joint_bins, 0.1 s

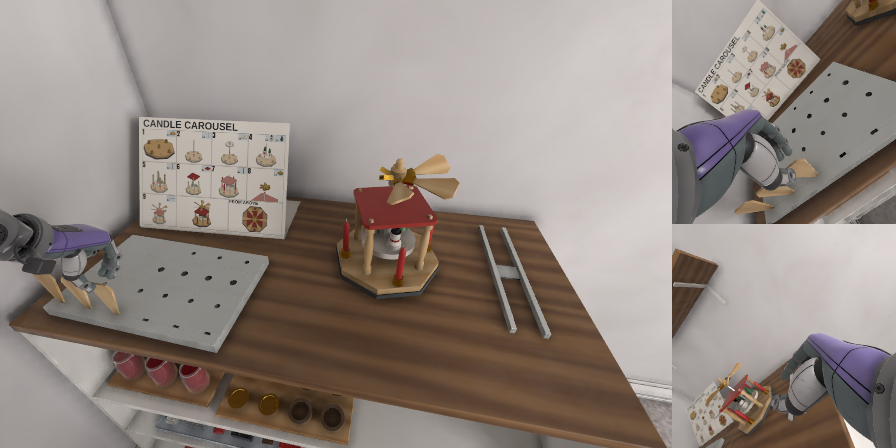R joints 0 58 38 85 140 -58 3, 437 -456 1020, 32 93 -18, 95 -33 1, 15, tips 15 26 125, 15 68 126, 7 43 74, -10 41 66. L joints 44 88 -27 101 66 -48 13, 483 490 919, -1 21 -98, -100 7 3, 19, tips 15 -30 124, 23 -64 125, 6 -64 125, -10 -40 66. Torso joints 418. Base. Head 9 36. Camera 177 13 1315, 80 12 -59, 15 -99 0

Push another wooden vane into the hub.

128 128 128 128 128 128 128 40 128 128 128 128 128 128 128 128 128 128 128 128 127 128 127 127 127 130 129 51 128 128 128 128 128 128 128 128 128 128 128 128 128 128 128 128 128 128
